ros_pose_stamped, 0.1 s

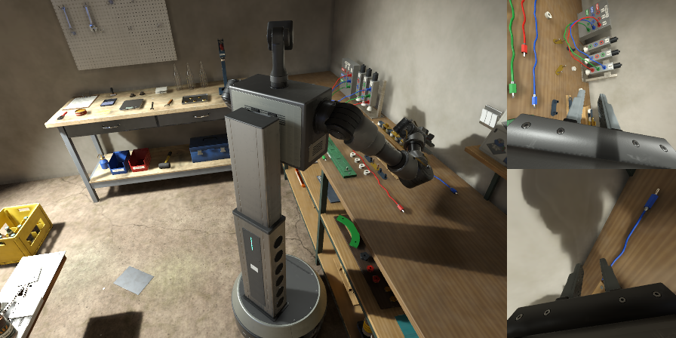R 661 -442 1003, 57 -51 -64, -79 -15 -59, 31. L 708 217 1134, 93 -16 -33, 20 -55 81, 25. Base. Camera -815 -672 1797, 59 58 -56, 66 -75 -7
right_pose: {position: {x: 0.6605, y: -0.4423, z: 1.0029}, orientation: {x: -0.631, y: 0.649, z: -0.424, w: 0.031}}
right_gripper: {position: 0.0310}
left_pose: {position: {x: 0.7083, y: 0.2168, z: 1.1339}, orientation: {x: 0.742, y: 0.342, z: 0.473, w: 0.329}}
left_gripper: {position: 0.0249}
base: {forward: 0.0000, left: 0.0000, turn_left: 0.000}

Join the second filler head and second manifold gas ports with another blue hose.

right_pose: {position: {x: 0.6447, y: -0.4761, z: 0.9812}, orientation: {x: -0.595, y: 0.699, z: -0.395, w: -0.029}}
left_pose: {position: {x: 0.7084, y: 0.2168, z: 1.1339}, orientation: {x: 0.742, y: 0.342, z: 0.473, w: 0.329}}
